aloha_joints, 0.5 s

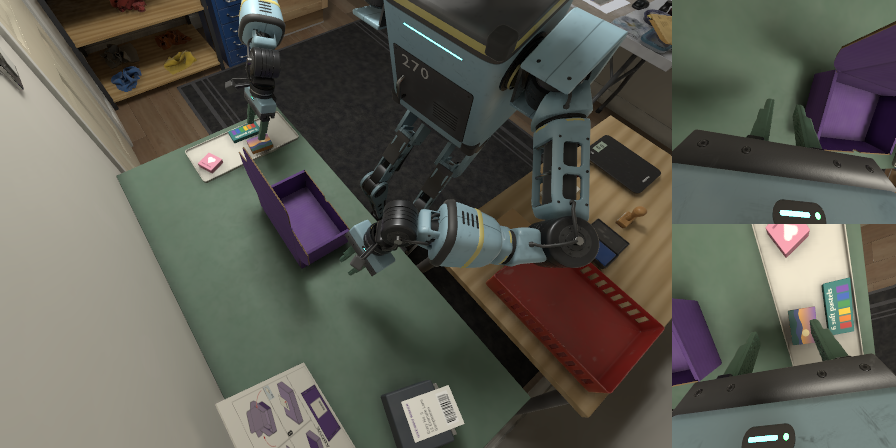R joints 122 63 -124 120 61 -59 75, 464 -330 118, 30 -5 -95, -16 -99 0, 70. L joints 80 46 -68 104 60 -70 49, 549 197 125, 34 -23 -91, -13 -97 20, 28. Torso joints 442. Base. Camera 789 378 857, -35 -34 -87, -75 66 4
[1.401, 0.805, -1.193, 1.808, 1.050, -1.217, 0.853, 0.25, 2.125, 1.100, -2.170, 2.086, 1.068, -1.034, 1.314, 0.64, 0.442, 0.000, 0.000, 0.000]

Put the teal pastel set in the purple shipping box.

[1.386, 0.817, -1.186, 1.776, 1.087, -1.192, 0.815, 0.25, 2.017, 1.284, -2.080, 1.876, 1.296, -1.016, 0.845, 0.64, 0.445, 0.000, 0.000, 0.000]
